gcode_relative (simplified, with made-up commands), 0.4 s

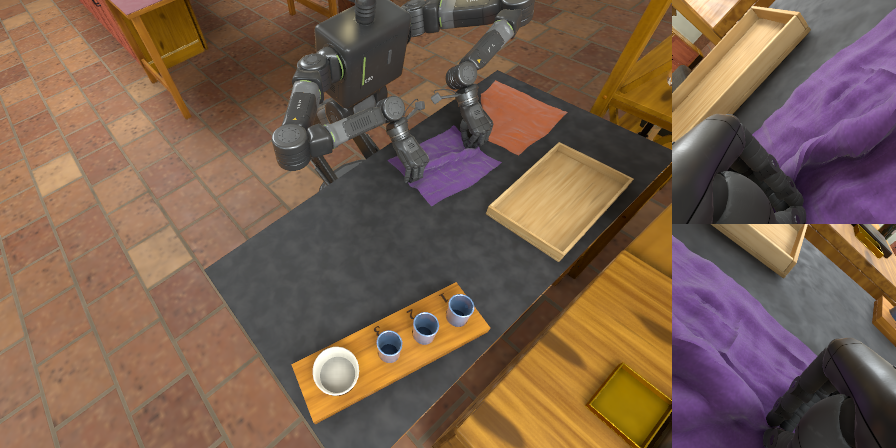R 451 -166 16, 7 0 -100, 99 -8 7, 0, tips 14 29 124, 19 42 123, 3 45 124, -12 47 122, -27 49 110. L 485 45 15, 7 -2 -100, -97 22 -7, 0, tips 15 -28 123, 19 -38 121, 4 -40 123, -12 -47 122, -27 -49 109. Base. Camera 964 -787 892, -50 30 -81, 63 77 -10

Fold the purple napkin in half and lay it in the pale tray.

T1 G91 G1 X-0.2 Y-0.2 Z2.7
T2 G91 G1 X0.0 Y0.2 Z2.8
T2 M100 (thumb) -0.2 1.0 0.2
